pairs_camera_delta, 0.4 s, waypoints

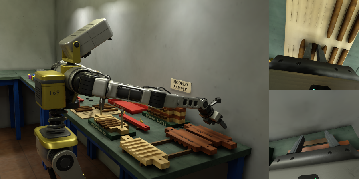R 462 193 1475, 62 58 53, 53 18 -83, 70. L -239 129 1909, -19 98 9, -53 -18 83, 17. Base. Camera 1400, 3 -98 -19

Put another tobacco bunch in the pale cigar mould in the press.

R: position x=+0 y=+0 z=+0 | L: position x=+3 y=-34 z=-43 grip=-2
